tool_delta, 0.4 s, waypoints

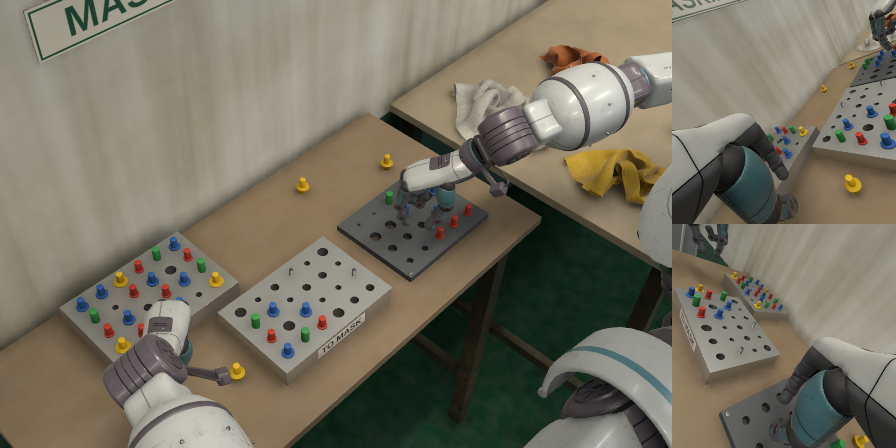R 175 1109 1081, -8 100 1, -98 -8 19, 11, tips 22 35 154, 23 80 155, 9 54 93. L -236 1086 752, -3 97 23, 13 24 -96, 11, tips 21 -36 153, 23 -80 155, 9 -54 93. Base. Camera 2031, 1 72 69, 100 -1 0

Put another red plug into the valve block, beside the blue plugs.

R452455533503499500499t500500500i500500500 L500500501500500500501t500500500i500500500m500500500 B500500500
